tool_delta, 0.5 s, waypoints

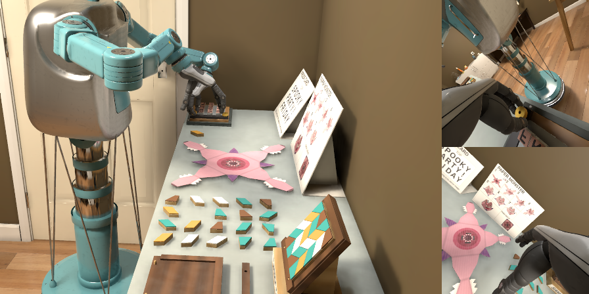R -44 476 1475, 0 100 0, 100 0 -5, 96, tips 15 -12 123, 21 106 124, 4 106 125. L -96 678 2051, 0 100 0, 51 0 86, 19, tips 16 -28 125, 25 -64 126, 6 -61 126. Base. Camera 733, 1 38 93, 100 -3 0

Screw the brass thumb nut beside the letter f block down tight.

R500500500t500500500i500500500 L501502500499500406511t500504499i499494499m500491500 B500500500
